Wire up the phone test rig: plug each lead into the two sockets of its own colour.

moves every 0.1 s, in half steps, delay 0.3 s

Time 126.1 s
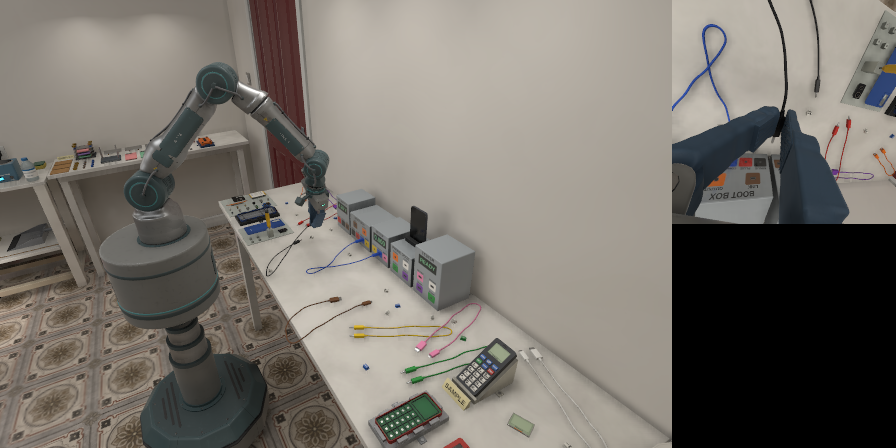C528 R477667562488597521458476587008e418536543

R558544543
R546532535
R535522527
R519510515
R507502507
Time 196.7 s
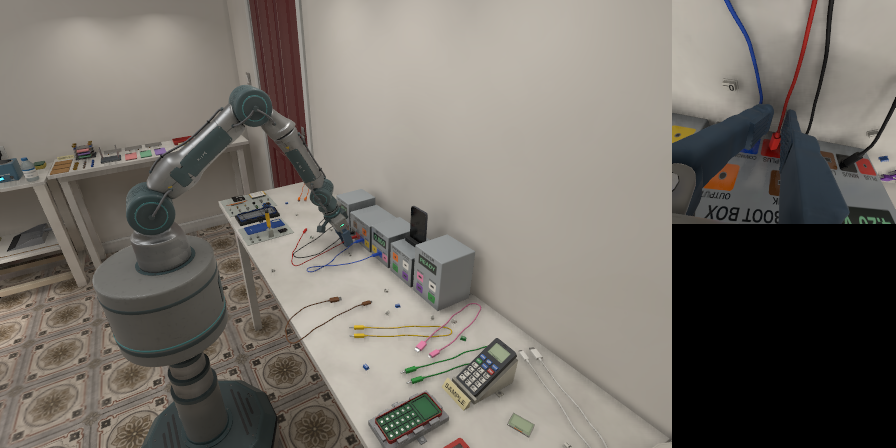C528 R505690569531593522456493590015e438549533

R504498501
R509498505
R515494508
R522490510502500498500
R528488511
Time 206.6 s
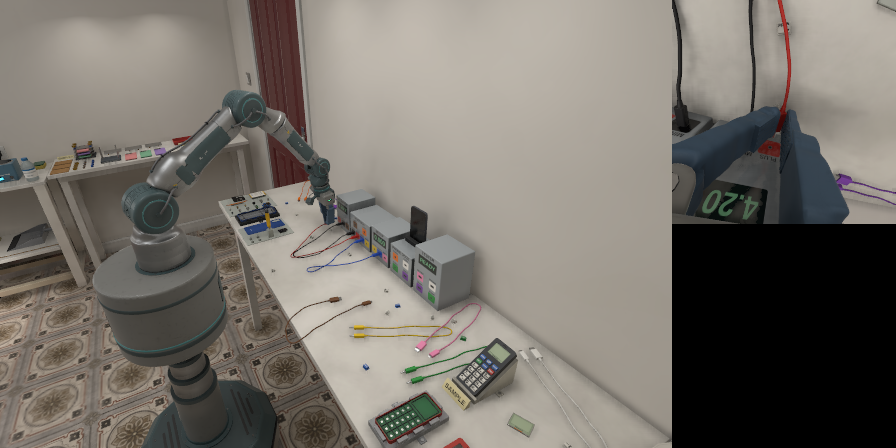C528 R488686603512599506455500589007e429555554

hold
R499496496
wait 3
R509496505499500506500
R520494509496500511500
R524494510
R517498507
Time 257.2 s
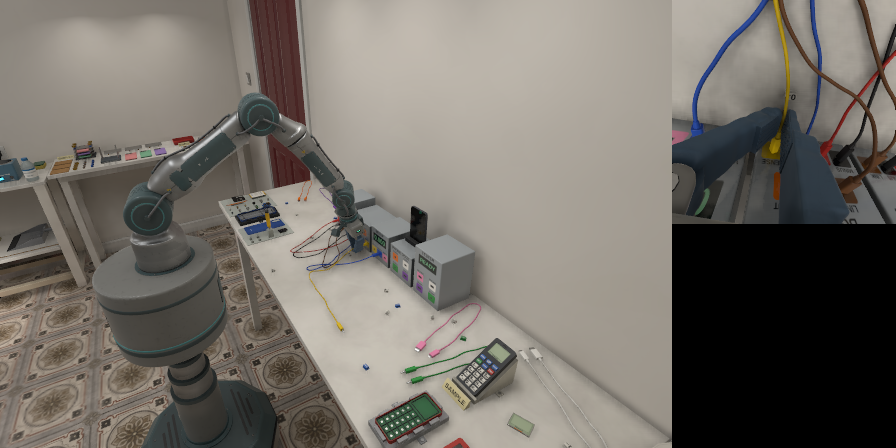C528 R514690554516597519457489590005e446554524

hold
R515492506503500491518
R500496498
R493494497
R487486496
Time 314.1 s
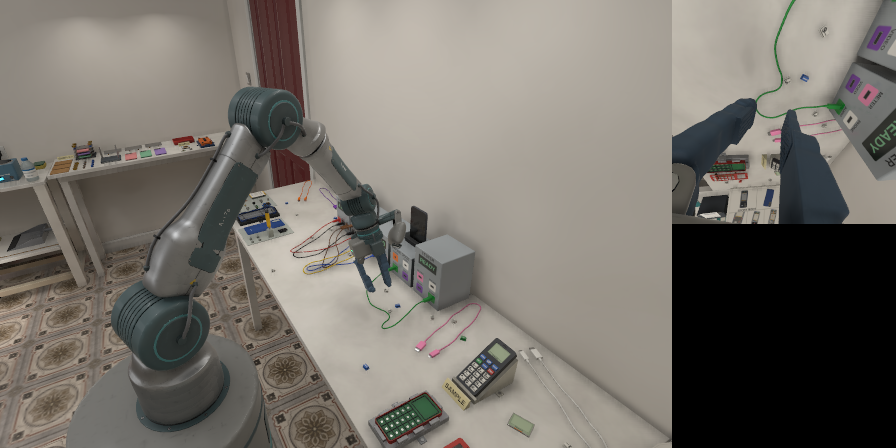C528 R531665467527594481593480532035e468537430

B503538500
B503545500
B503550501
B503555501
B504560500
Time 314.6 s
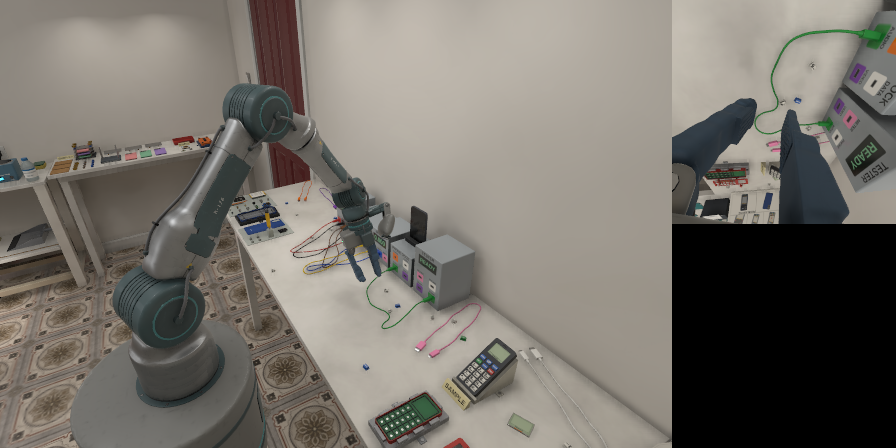C528 R525665481527594481593480532035e462537442

B504565500
B504568500
B504571501
B505574501
B505577501
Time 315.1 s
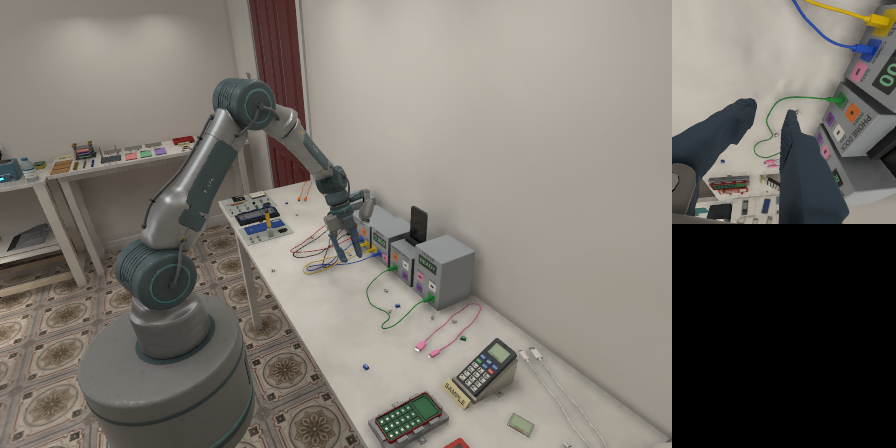C528 R512665508527594481593480532035e450537468

B505578500
B505579500
B505580500
B505580501
B505579501
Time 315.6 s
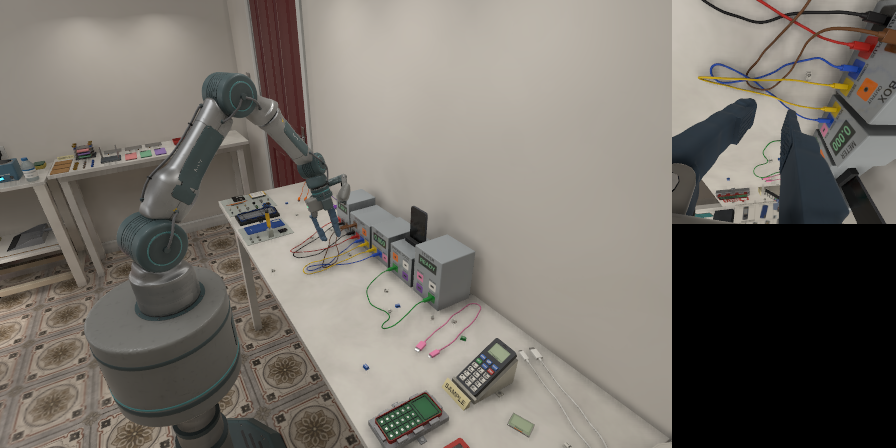C528 R495665543527594481593480532035e434537502

B505577501
B505575500
B505573500
B504570500
B504566500
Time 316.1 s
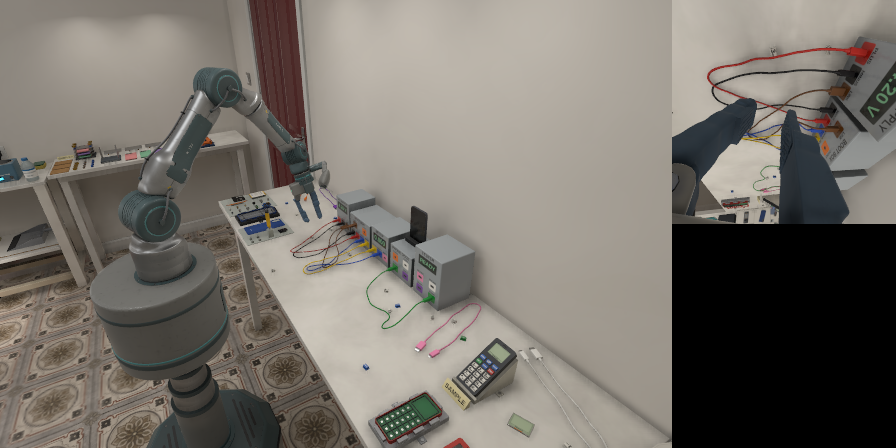C528 R478665579528594481592480532035e416537538

B504562500
B504557501
B503553501
B503547500
B503542500
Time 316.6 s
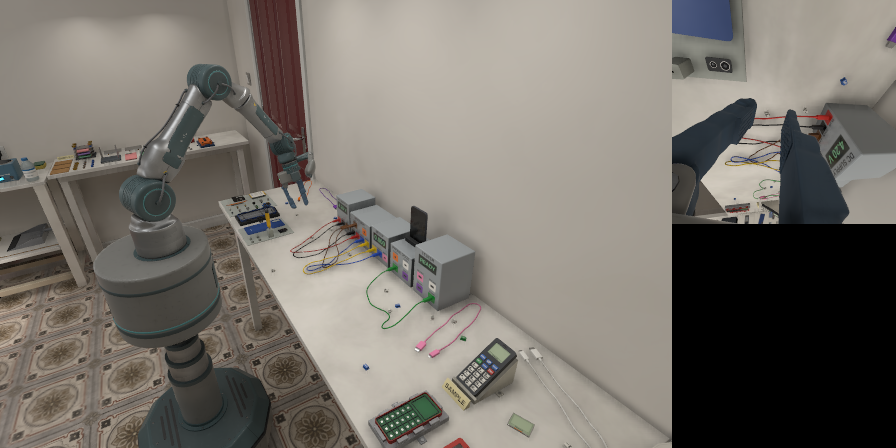C528 R463665609528594481592480532035e402537569

B502535500
B501529500
B501522500
B501516500
B501509500
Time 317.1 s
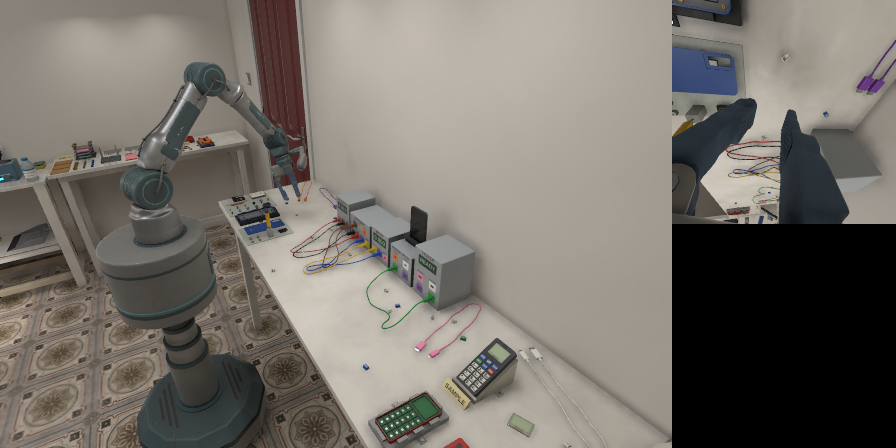C528 R454665629528594481592480532035e392537590

hold
hold
hold
hold
hold
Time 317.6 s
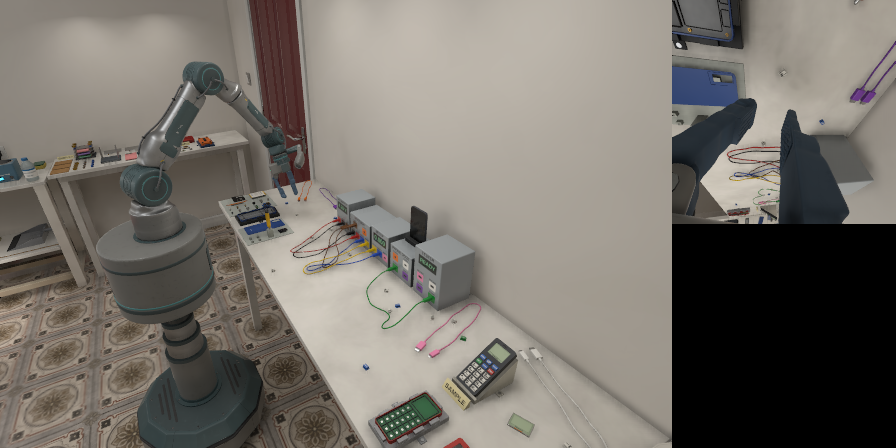C528 R451665634528594481592480532035e388537596

R524502510
R553508523
R579516537500498500500
R589518546
R594518551502496500500
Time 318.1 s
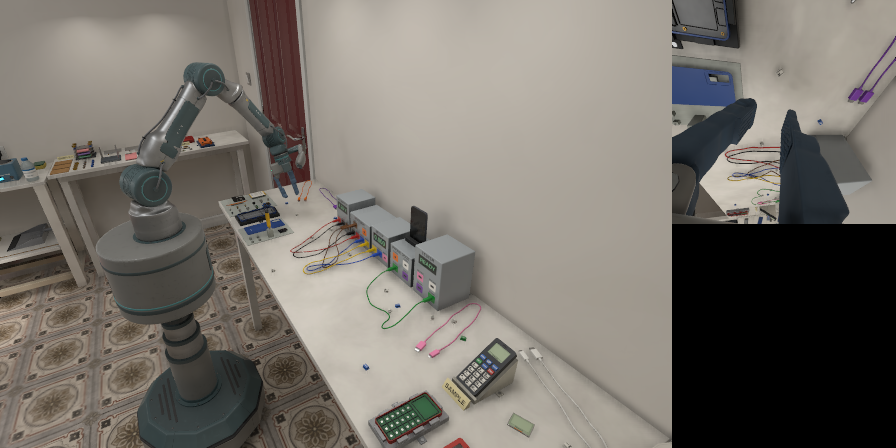C528 R454666635528594481592480532035e389537597

R597520555
R599522554502496498500
R596524551502496498500
R582532539
R565540523502498498500
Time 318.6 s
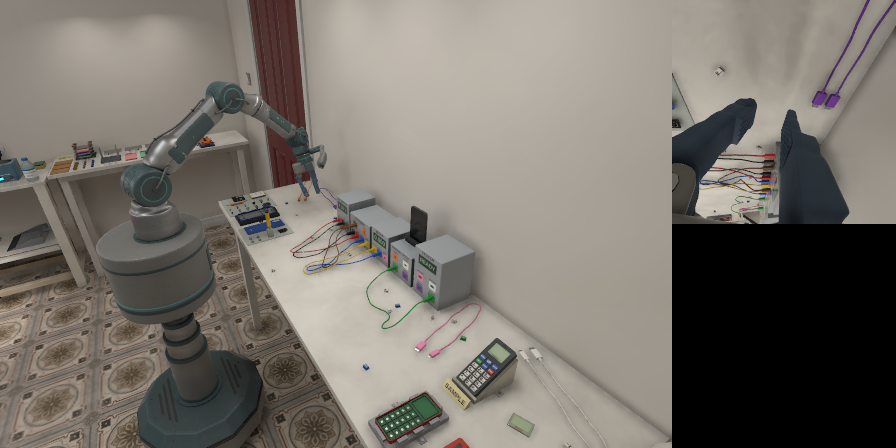C528 R477671648527594481592481534035e402554604

R544544509
R526540500502498498500
R509524494
hold
R500496498
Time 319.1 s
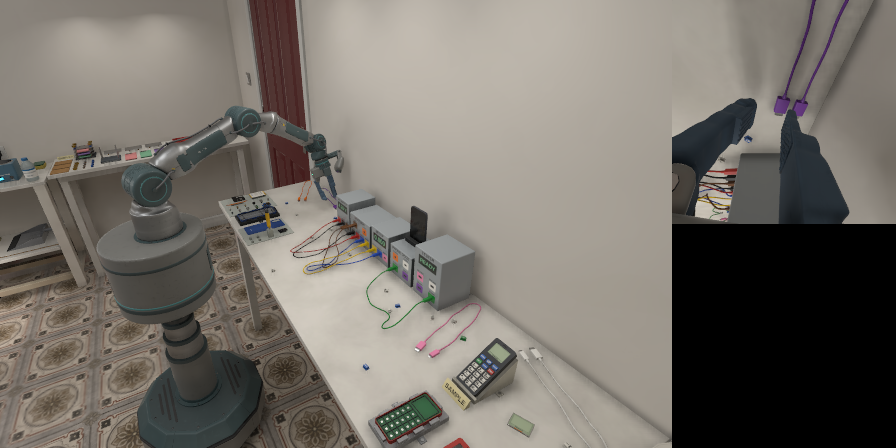C528 R494681655527594482591480536035e412577609

hold
R500498498
R504508497500500500487
R514524498500504500500
R518536497
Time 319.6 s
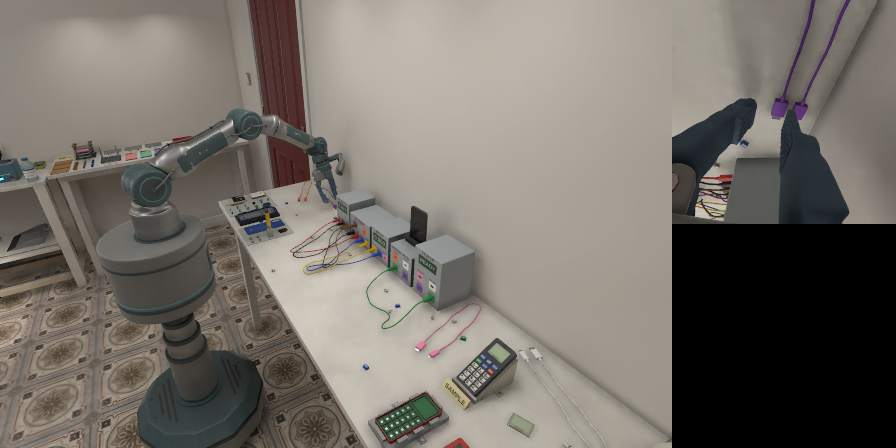C528 R495683655528594483591480536035e413580609

R513532496
R502522489
R502518489
R501516492
R501520492
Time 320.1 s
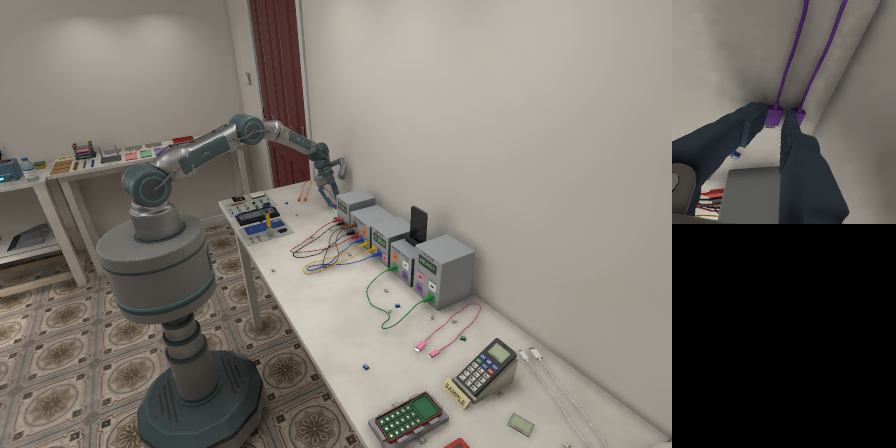C528 R498690655530594483591477535022e415584609

R501522492
hold
hold
hold
R499508494
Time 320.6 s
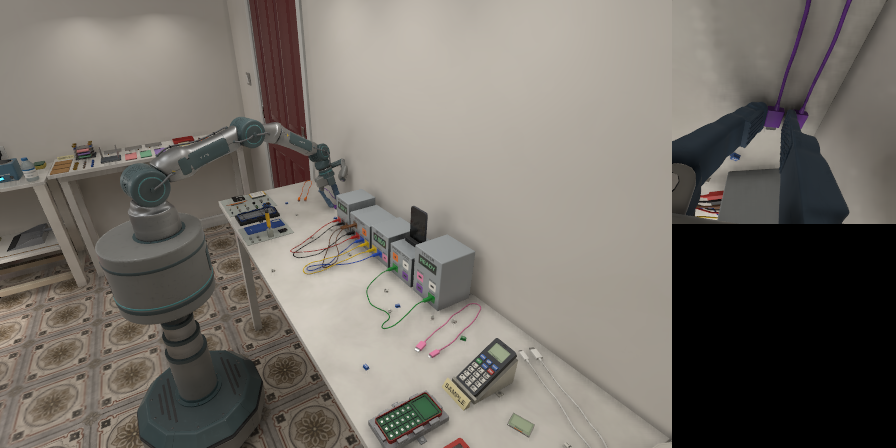C528 R499691655529594483591478535022e416588610

R497500496
R495500495
R495502493
R497506492
R497510492
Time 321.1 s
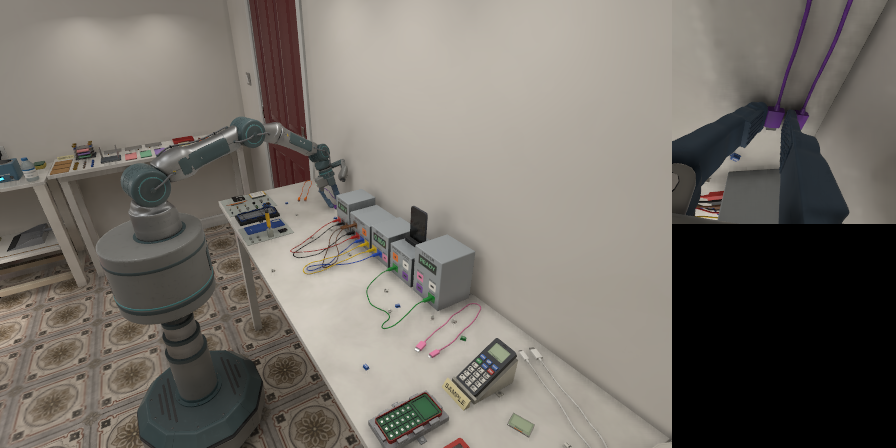C528 R499691655529594483591478535022e416587610

R497514492
R497518492
hold
hold
R497506494
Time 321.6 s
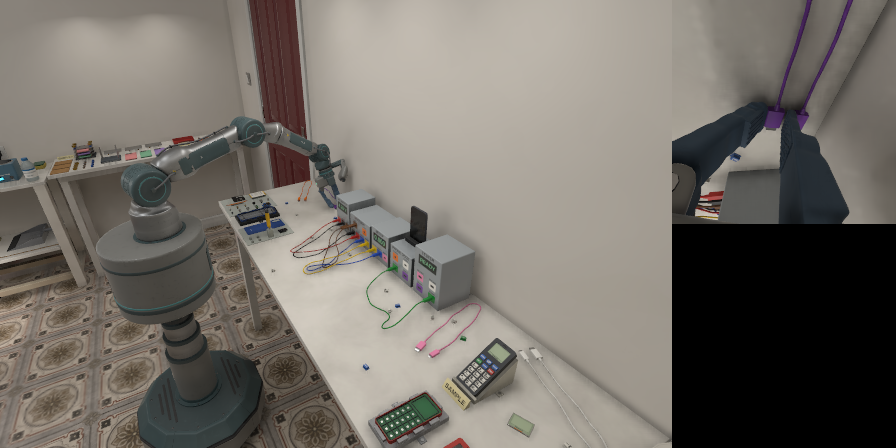C528 R499691655529594483591478535022e416587610

R499496496
R497494494
R497492492
R497494492
R497496494
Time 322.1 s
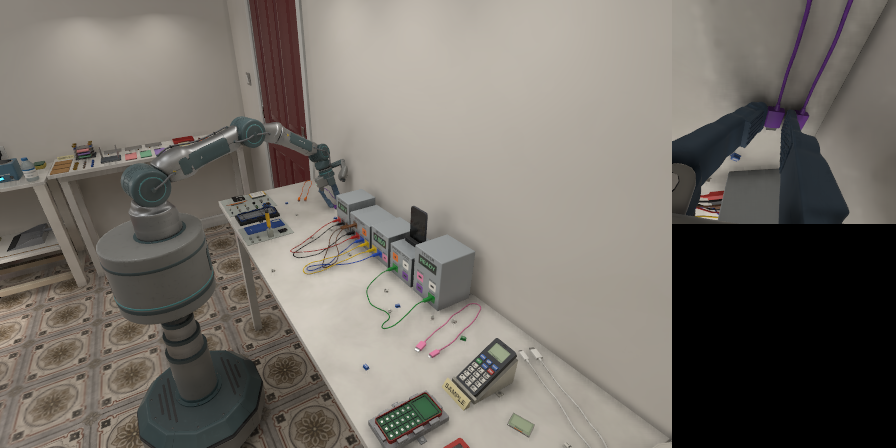C528 R498691655529594483591478535022e415587610

R497504496
R497510496
R497514496
R497516496
hold
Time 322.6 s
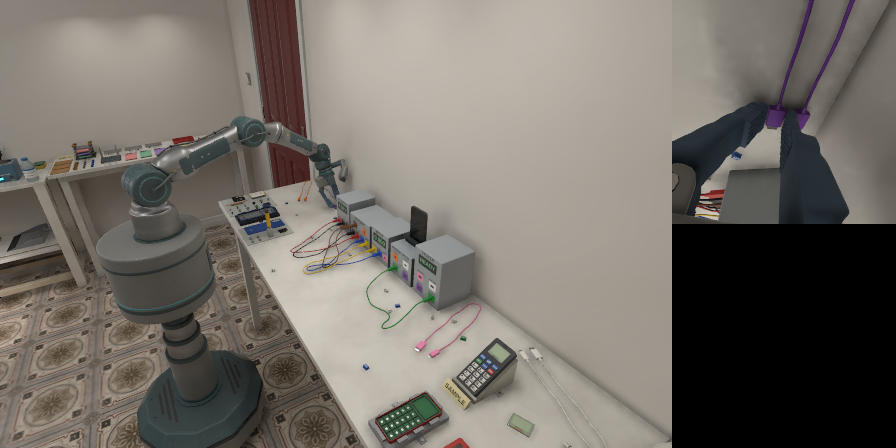C528 R498691654529594482591479535022e415587609

R497518496
hold
hold
R497506496
R498496498
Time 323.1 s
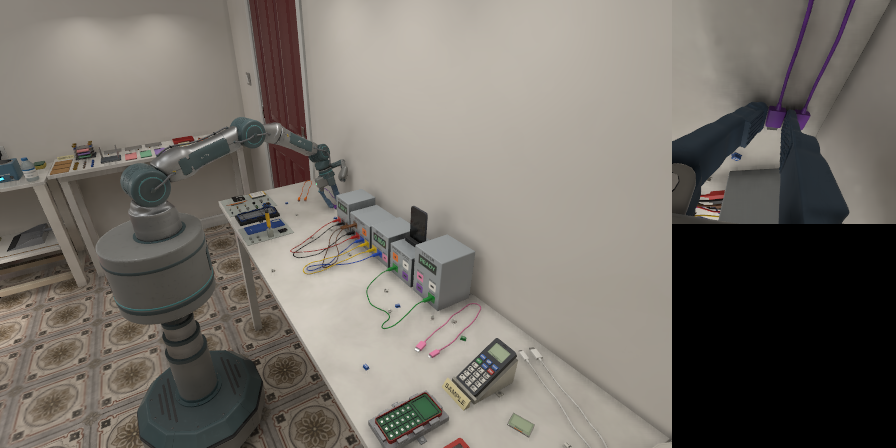C528 R498691654529594482591478535022e416588610

R497496496
R495496495
R493496495
R491498493
R493500495
R495502497
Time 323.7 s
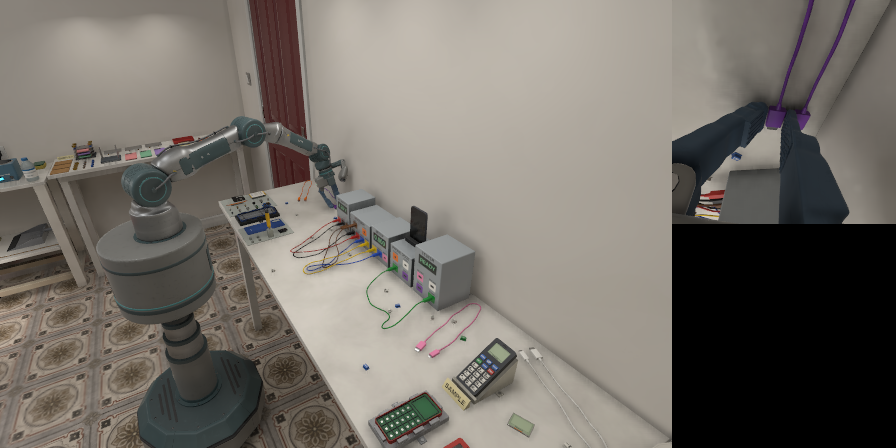C528 R498691654529594482591479535022e415587610

R497506496
R497506496
R497508496
R497510496
hold
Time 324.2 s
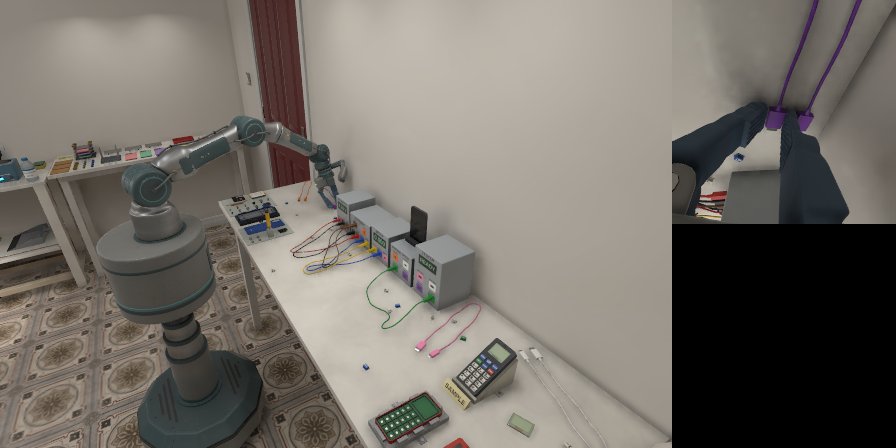C528 R497691654528594482592480535022e415586609

hold
R497510496498500500493
hold
hold
R497510496500500500504
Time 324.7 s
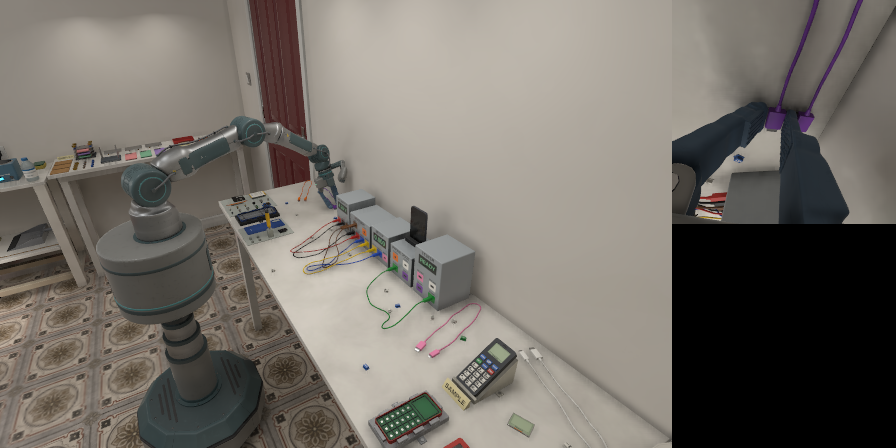C528 R497692654528594482592479534022e415587610

hold
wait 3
R497506496
R497496496
R497482496
R497464496
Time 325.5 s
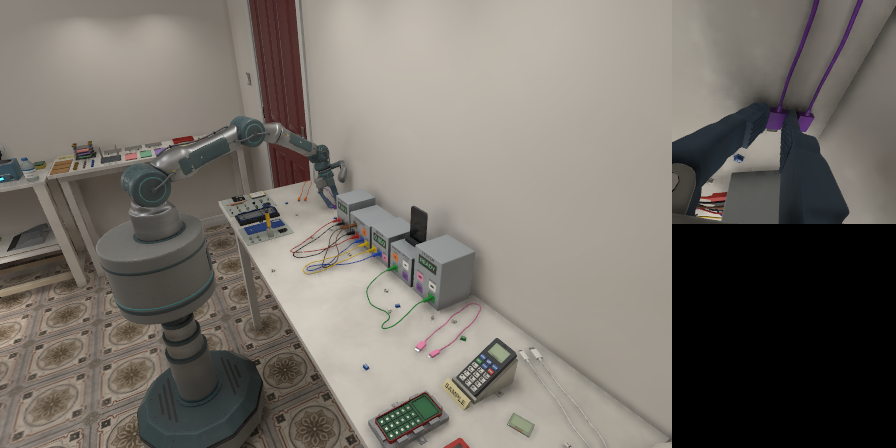C528 R497692654528594482591479534020e415587610

R497460496
R497474496
hold
hold
hold
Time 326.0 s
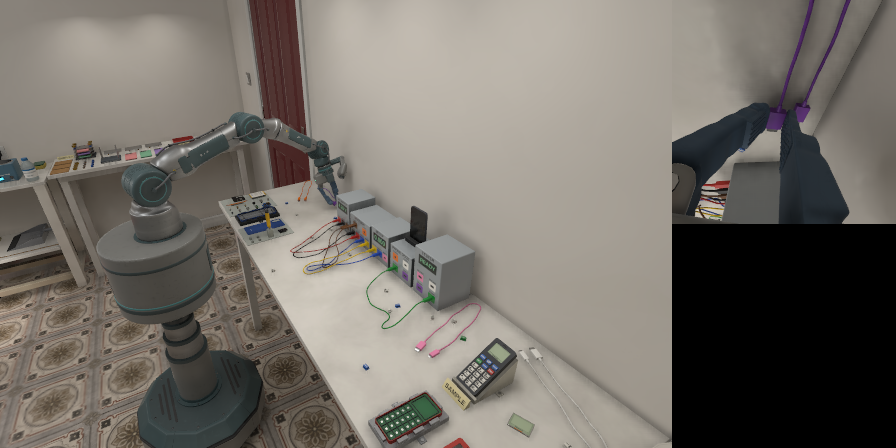C528 R497686654528594482591479535020e415583609

R495468507504500499490
R489438516508500497500
R484402527510498496500
R481390530511498496500
R482376536513496496500
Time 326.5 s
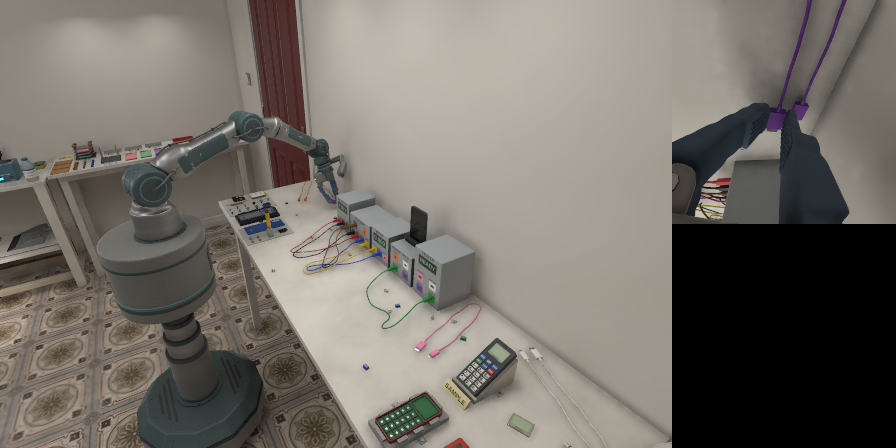C528 R497683655529594483591478534020e414581609

R480372536513496494500
R481368532513496494500
R484366525513498492500
R491364516513498492500
R495362507512498490500
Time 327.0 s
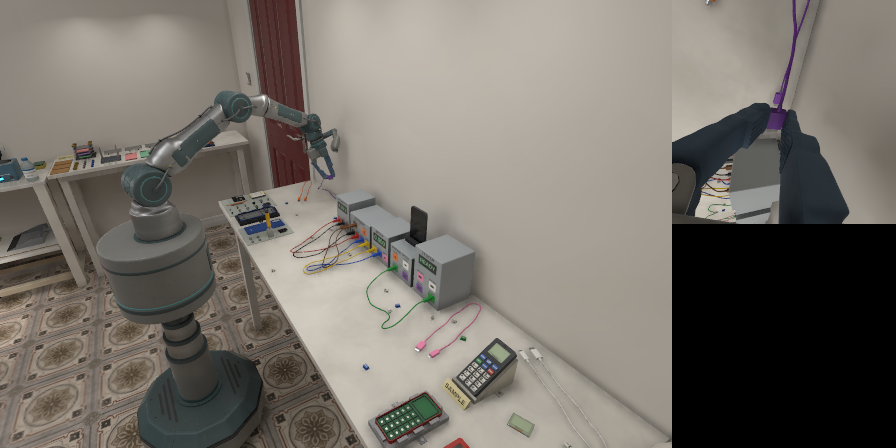C528 R493658663533594493589471534019e407563606

R500362500512498488500
R501362494510498486500
R503362491510498486500
R504362489510498486500
R505362481510498488500
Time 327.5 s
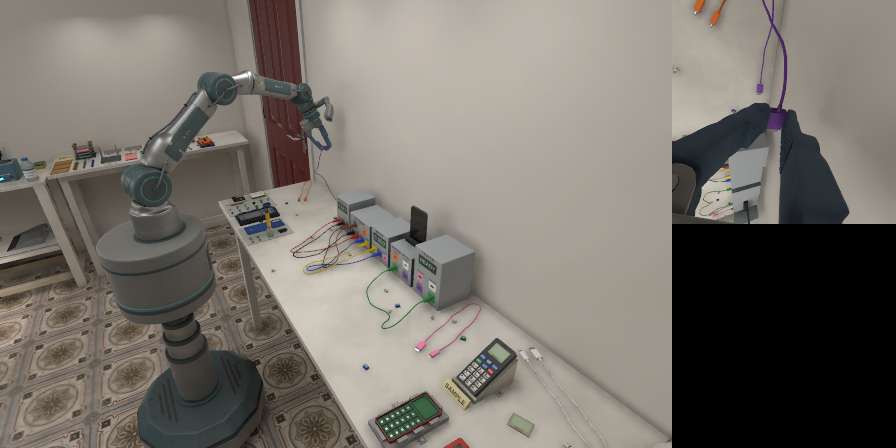C528 R491621667542591504585459532019e398546599

R504364473510498488500
R504364465510498486500
R503368457508498486500
R499372447508498486500
R492376441508498488500
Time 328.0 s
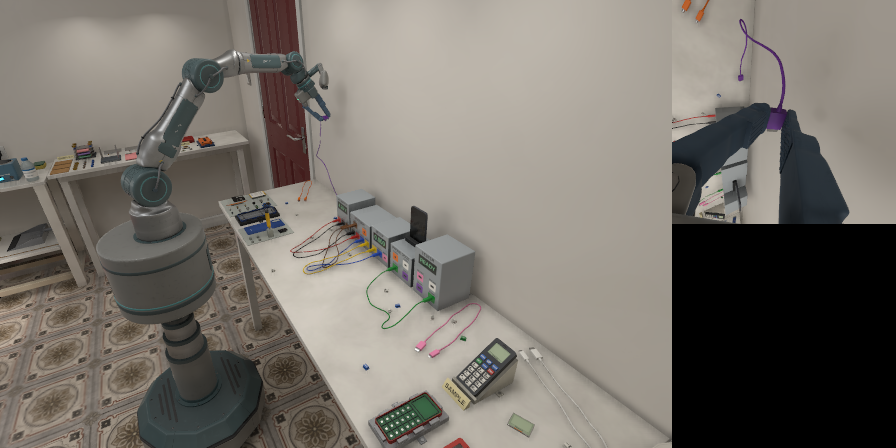C528 R492587663552585513580447530019e390534590

R478386429509496490500
R464396417507496493500
R452412407505496493500
R442424400503498495500
R439438395502498498500
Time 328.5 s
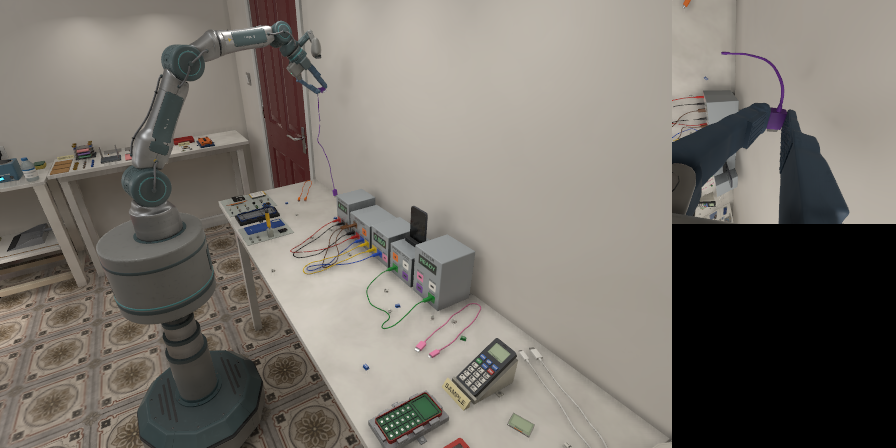C528 R490557649559578520573437528019e381522577

R438448389502498500500
R443464382501496504500
R447480377497498507500
R450492375495498509500
R452500372495498509500
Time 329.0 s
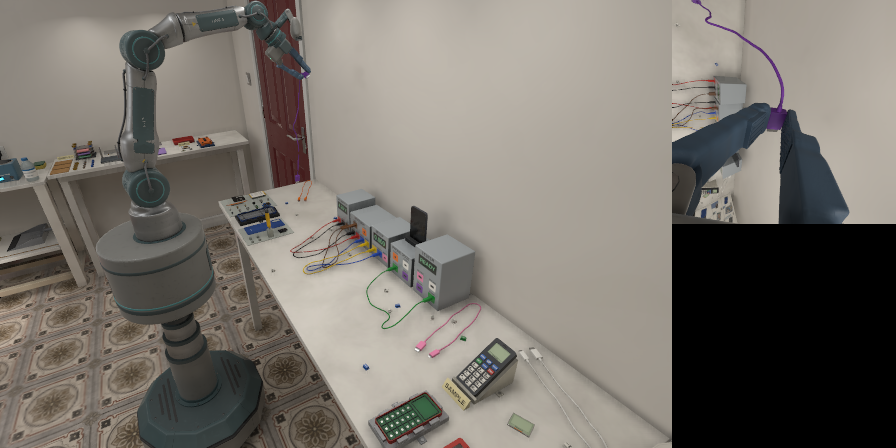C528 R476540624562575524570434527019e361511557

R454502370496498511500
R454504370494500511500
R454506374494500511500
R455506378493500509500
R461504391495498509500
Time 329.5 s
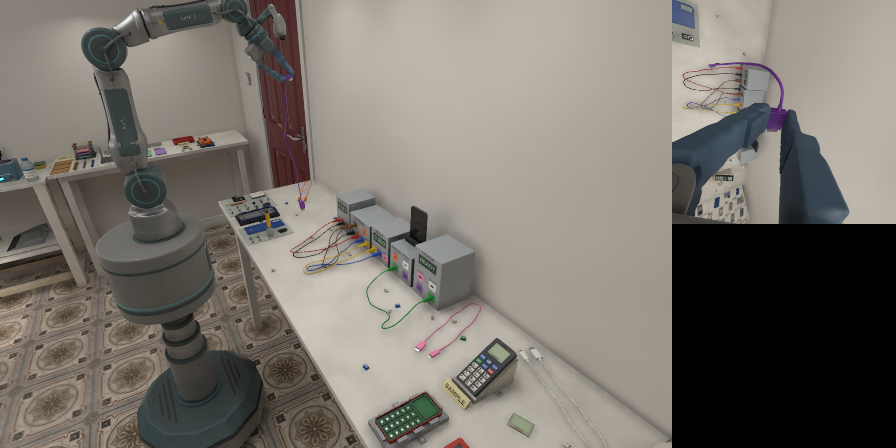C528 R463539592556579524573439531019e343508543

R466502406495498507500
R473502427495500507500
R480502445
R488500467
hold
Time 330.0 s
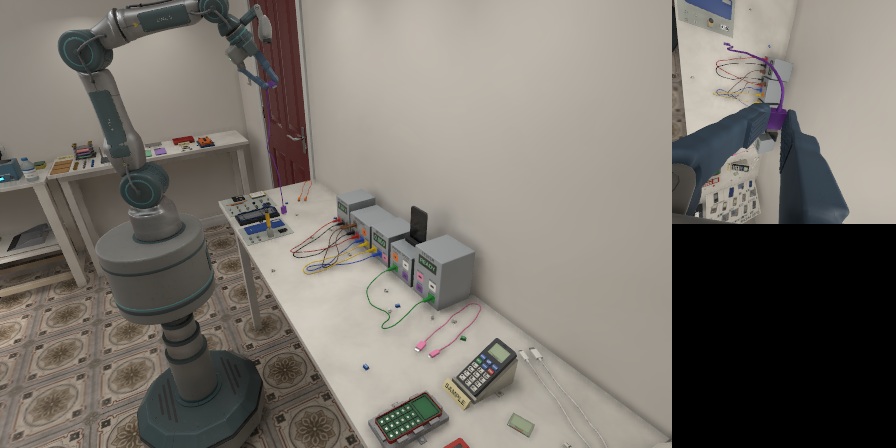C528 R454541565550584523577445534019e330509541

hold
hold
hold
hold
R496498501
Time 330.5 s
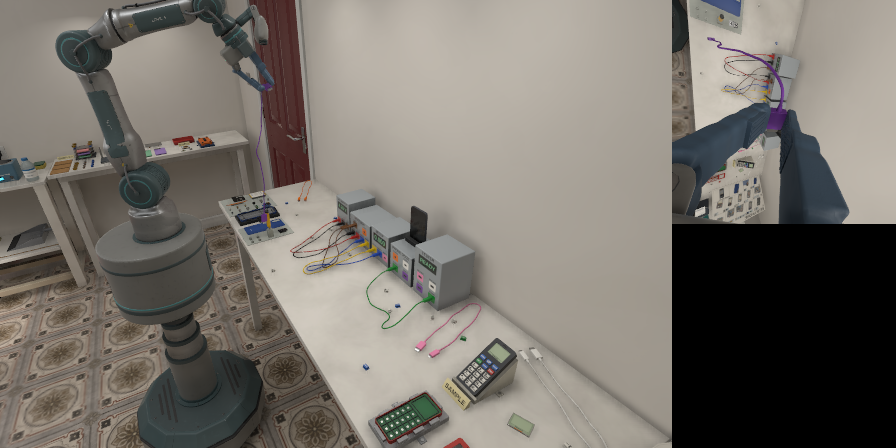C528 R452541559549585521578447534019e328509542

hold
hold
hold
hold
hold
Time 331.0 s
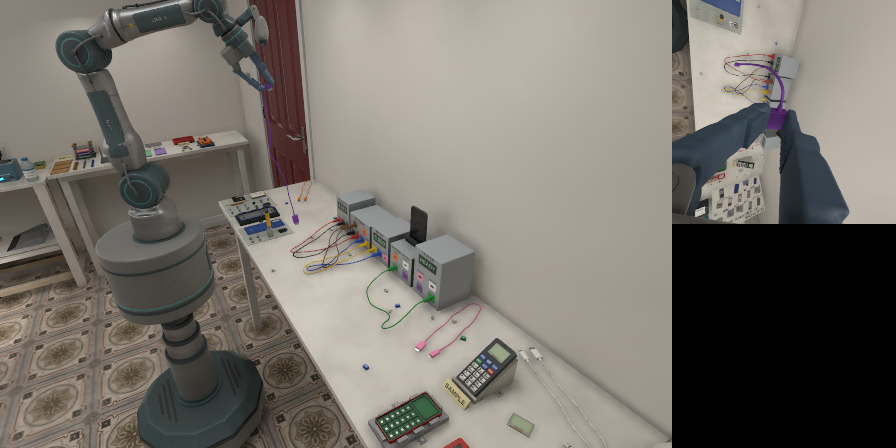C528 R452541560549585521578447534019e328509542

B500495500
B499484500
B498470500
R500498490 B497457500
B497446500
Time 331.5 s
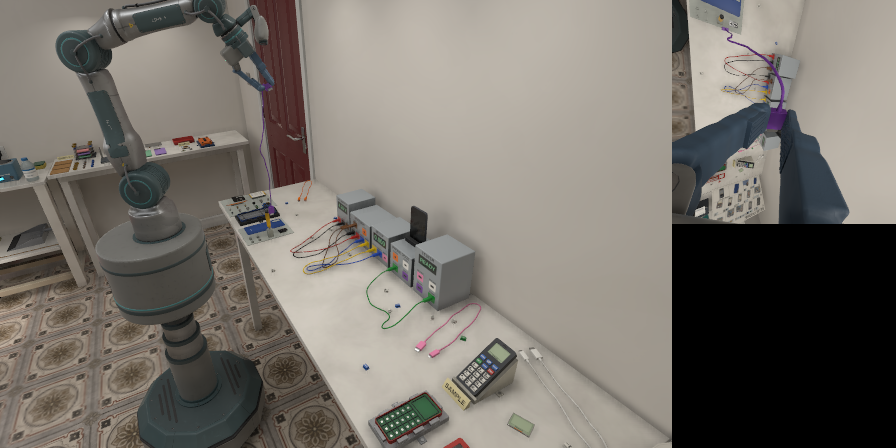C528 R452541559549585521578447534019e329509542

B497438500
B496434500
B496433500
B496435500
B497440500
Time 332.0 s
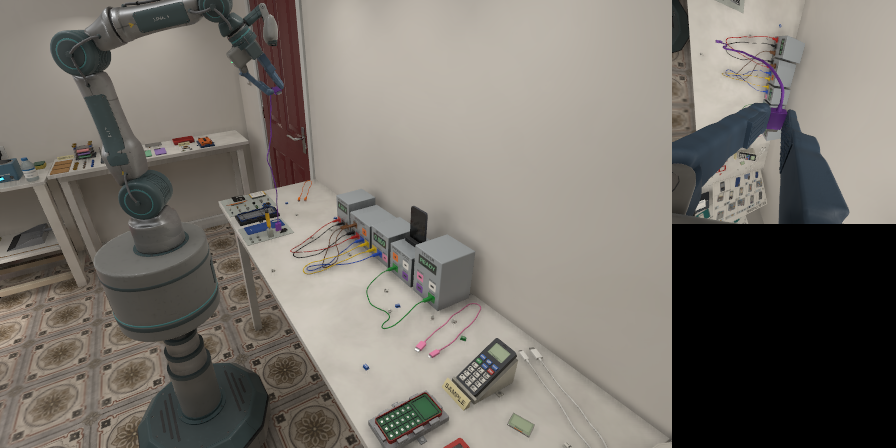C528 R463541536549585521578447534019e338509522

B497449500
B497460500
B498473500
B499487500
hold
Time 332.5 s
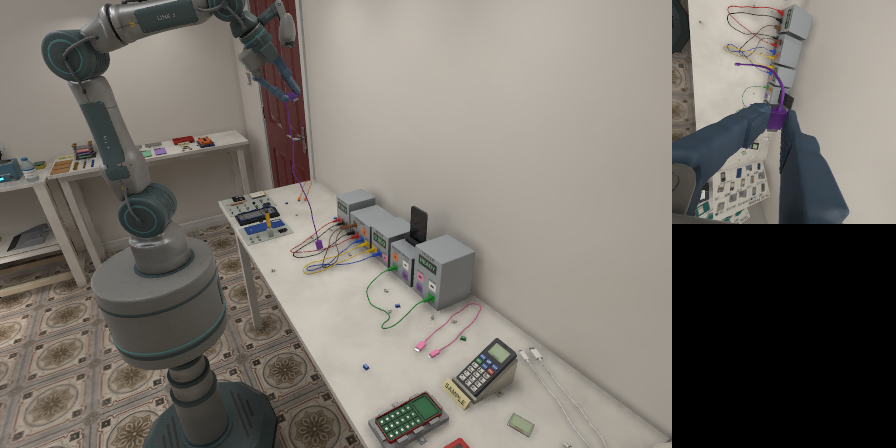C528 R476541509548585521578447534019e352509494

hold
hold
hold
hold
hold
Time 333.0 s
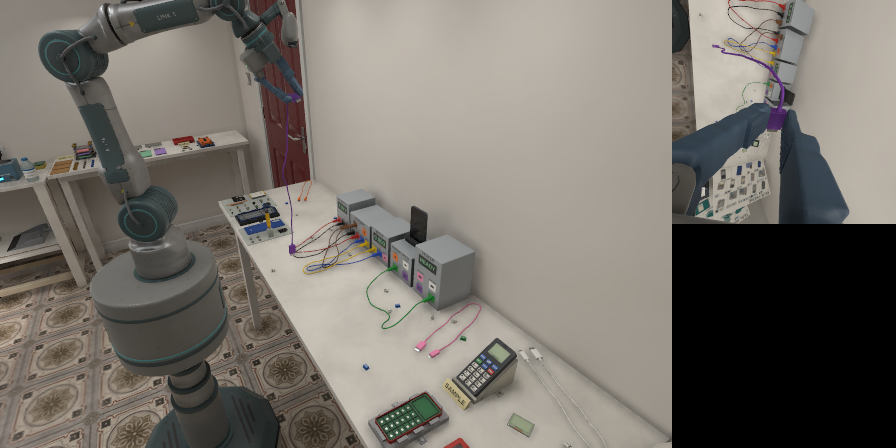C528 R478541506549585521578447534019e354509488

hold
hold
hold
hold
hold
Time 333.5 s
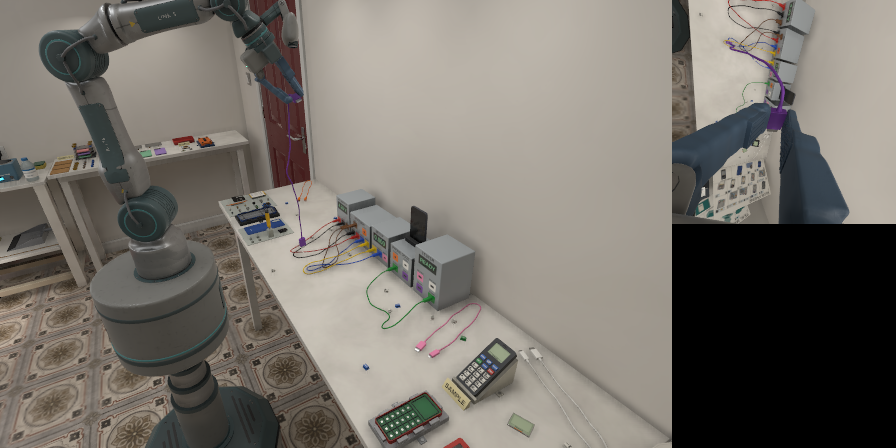C528 R478541505549585521578447534019e355509488

hold
hold
hold
hold
hold
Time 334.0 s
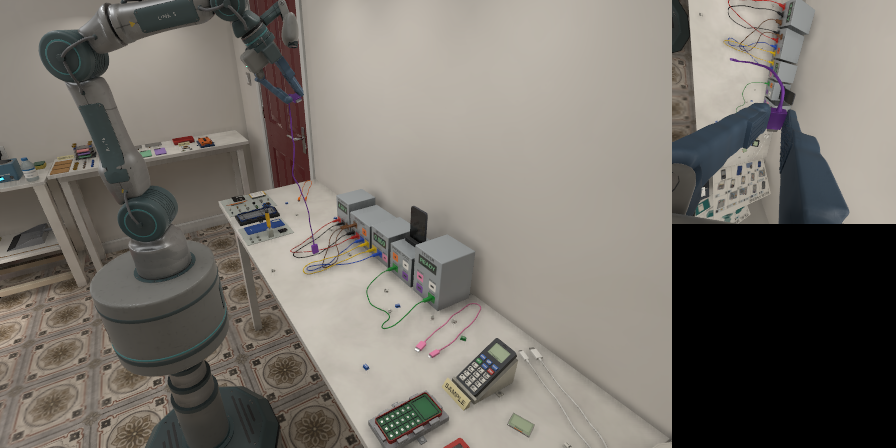C528 R478541505549585521578447534019e355509488

hold
hold
hold
hold
hold
